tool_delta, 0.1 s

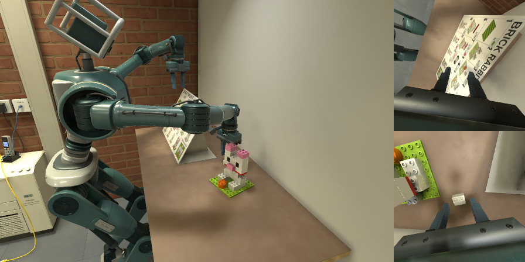R 140 475 841, 0 100 0, -58 0 82, 48. L -95 210 1089, 0 100 0, 83 0 56, 40. Base. Camera 1287, 0 39 92, 100 0 0

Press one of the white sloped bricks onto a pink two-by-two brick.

R500500502500500500500 L500500500
